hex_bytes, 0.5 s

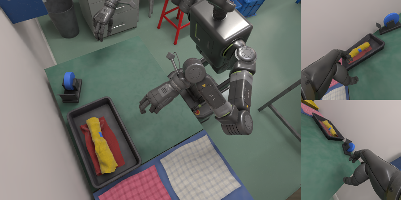R -187 721 728, -16 94 -30, -44 -34 -83, 59, tips 15 10 125, 24 84 126, 7 84 125, -10 40 66, -22 39 60. L 47 674 316, -18 98 -11, 85 21 48, 56, tips 15 -11 125, 24 -83 125, 6 -82 125, -10 -40 66, -22 -39 60. Base. Camera 1644, 6 89 45, 100 -7 0

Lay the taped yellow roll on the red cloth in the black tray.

7FF8037FC80080080060A80080080080080080080080080080080080080080080080A8117F27F98027FE69E800800800800800800800800800800800800800800800800800800
